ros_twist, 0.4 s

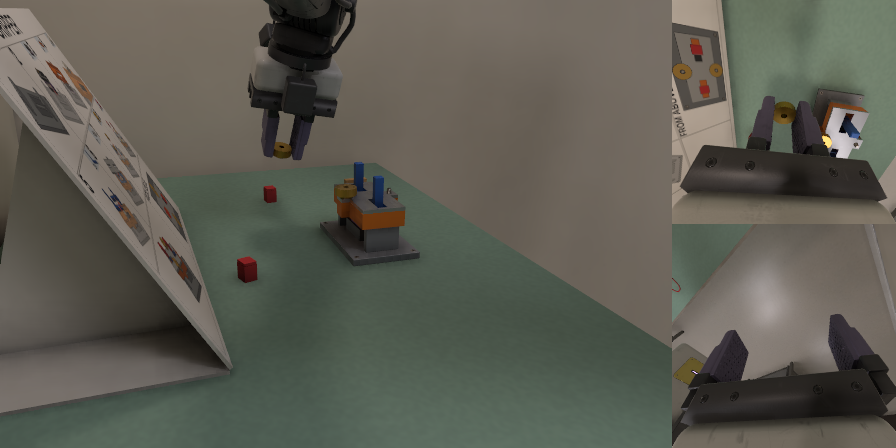R 445 68 321, -4 14 -99, 88 -46 -10, 94. L 565 483 117, 28 13 -95, -9 -98 -16, 23. Base. Camera -124 658 264, 89 -31 -33, -33 -94 1

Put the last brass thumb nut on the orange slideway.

right_twist: {linear: {x: 0.000, y: 0.000, z: 0.000}, angular: {x: 0.00, y: 0.00, z: 0.00}}
right_gripper: {position: 0.094}
left_twist: {linear: {x: -0.043, y: -0.089, z: 0.018}, angular: {x: -0.45, y: -0.17, z: 1.45}}
left_gripper: {position: 0.000}
cmd_vel: {linear: {x: 0.000, y: 0.000}, angular: {z: 0.000}}
